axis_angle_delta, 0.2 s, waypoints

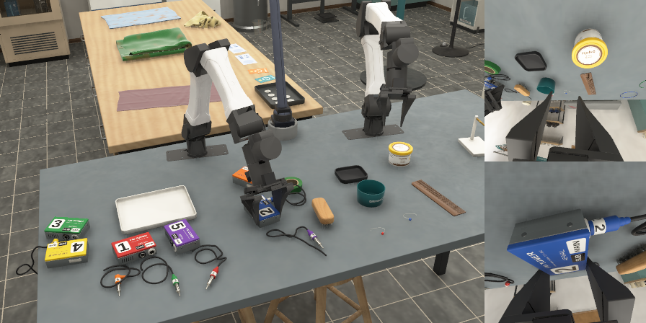R 469 -153 15, 53 16 -83, -27 96 1, 60. L 274 262 144, 52 -18 -84, 32 95 0, 45. Camera 1529 -363 831, -85 12 -51, 17 99 -4

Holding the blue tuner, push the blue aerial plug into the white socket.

right position: -0.1 0.0 -0.1; gripper: 7.4
left gripper: 4.4
